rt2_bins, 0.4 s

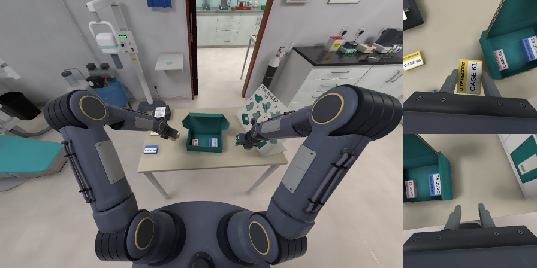R 481 -228 146, 34 11 -93, -5 -99 -14, 36. L 565 172 129, 42 -20 -89, -42 -91 0, 49. Base. Head 0 52. Camera 48 0 791, 62 0 -78, 0 -100 0

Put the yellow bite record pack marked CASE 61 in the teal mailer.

0 128 127 128 128 128 128 171 140 47 123 128 129 170 149 128 128 128 128 128
